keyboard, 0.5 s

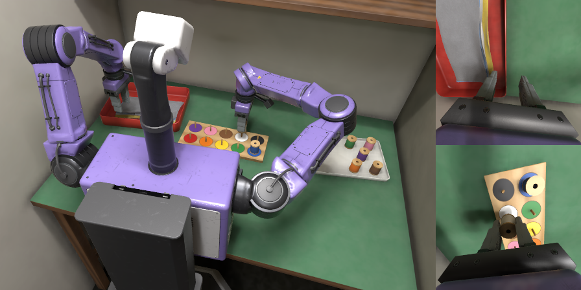R 106 821 923, 0 100 0, -27 0 -96, 32. L -342 772 975, 1 100 0, -31 0 -95, 48. Base. Camera 1699, 1 71 70, 100 -2 0

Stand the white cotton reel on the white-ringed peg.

R> d1 f10 x10
